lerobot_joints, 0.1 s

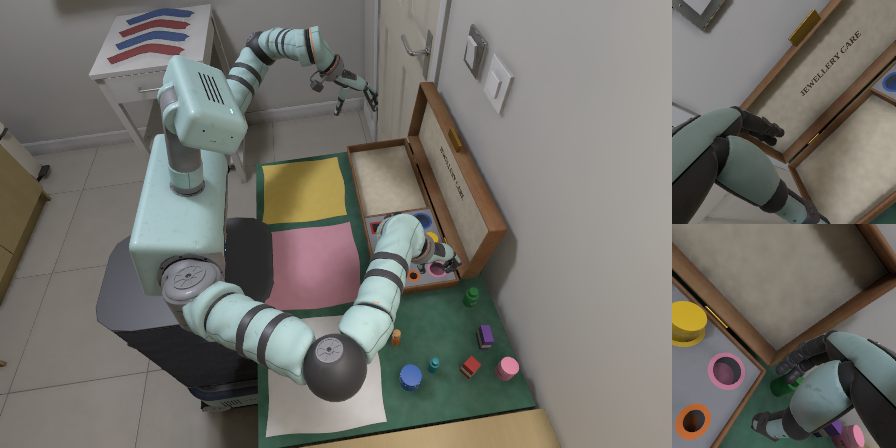R joints 108 67 -87 108 -138 77 -128, 608 -163 106, 1 0 -100, 100 0 1, 43, tips 13 11 104, 18 67 105, 3 67 105. L joints 93 88 -38 123 122 -113 96, 494 248 263, 0 0 -100, -100 0 0, 81, tips 13 10 103, 18 -89 104, 3 -90 105. Torso joints 128. Base. Camera 374 -582 883, 3 60 -80, 99 -13 -7
{"right_j1.pos": 108.3, "right_j2.pos": 67.2, "right_j3.pos": -86.6, "right_j4.pos": 108.4, "right_j5.pos": -137.8, "right_j6.pos": 77.2, "right_j7.pos": -127.7, "right_grip.pos": 53, "right_thumb_x.pos": 12.7, "right_thumb_y.pos": 11.4, "right_thumb_z.pos": 104.3, "right_index_x.pos": 18.1, "right_index_y.pos": 67.0, "right_index_z.pos": 105.3, "right_middle_x.pos": 3.4, "right_middle_y.pos": 67.0, "right_middle_z.pos": 105.1, "left_j1.pos": 92.8, "left_j2.pos": 87.8, "left_j3.pos": -38.3, "left_j4.pos": 123.4, "left_j5.pos": 122.0, "left_j6.pos": -112.6, "left_j7.pos": 96.2, "left_grip.pos": 100, "left_thumb_x.pos": 12.7, "left_thumb_y.pos": 10.3, "left_thumb_z.pos": 103.3, "left_index_x.pos": 17.8, "left_index_y.pos": -89.0, "left_index_z.pos": 104.3, "left_middle_x.pos": 3.4, "left_middle_y.pos": -89.5, "left_middle_z.pos": 105.2, "t1.pos": 127.9, "forward.pos": 0.0, "left.pos": 0.0, "turn_left.pos": 0.0}

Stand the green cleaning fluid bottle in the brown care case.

{"right_j1.pos": 106.6, "right_j2.pos": 69.4, "right_j3.pos": -86.3, "right_j4.pos": 103.6, "right_j5.pos": -134.5, "right_j6.pos": 73.0, "right_j7.pos": -133.0, "right_grip.pos": 53, "right_thumb_x.pos": 12.8, "right_thumb_y.pos": 11.0, "right_thumb_z.pos": 104.3, "right_index_x.pos": 18.1, "right_index_y.pos": 67.0, "right_index_z.pos": 105.2, "right_middle_x.pos": 3.4, "right_middle_y.pos": 67.1, "right_middle_z.pos": 105.0, "left_j1.pos": 92.8, "left_j2.pos": 87.7, "left_j3.pos": -38.3, "left_j4.pos": 123.4, "left_j5.pos": 122.0, "left_j6.pos": -112.7, "left_j7.pos": 96.2, "left_grip.pos": 100, "left_thumb_x.pos": 12.7, "left_thumb_y.pos": 10.3, "left_thumb_z.pos": 103.3, "left_index_x.pos": 17.8, "left_index_y.pos": -89.0, "left_index_z.pos": 104.3, "left_middle_x.pos": 3.4, "left_middle_y.pos": -89.5, "left_middle_z.pos": 105.2, "t1.pos": 127.9, "forward.pos": 0.0, "left.pos": 0.0, "turn_left.pos": 0.0}
